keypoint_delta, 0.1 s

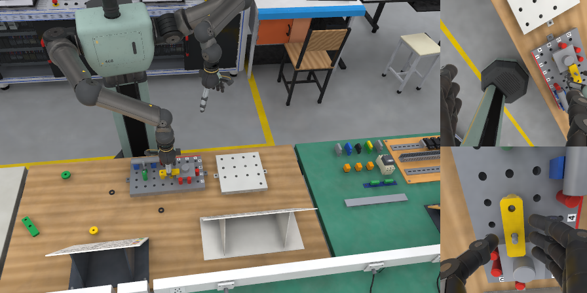R -179 1284 933, 1 100 1, -12 -1 99, 36, tips 0 -28 145, 23 26 147, 0 26 147, -23 30 147. L -1 1027 1129, 0 100 0, -43 0 -90, 126, tips 0 76 145, 23 -74 147, 0 -74 147, -23 -74 147. Base. Camera 1379, 3 77 64, 100 -4 0

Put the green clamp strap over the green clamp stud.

R472475488498500496503500505t500500500i500500500m500500500r500497500 L500500500500500501500500501t500500500 B500500500
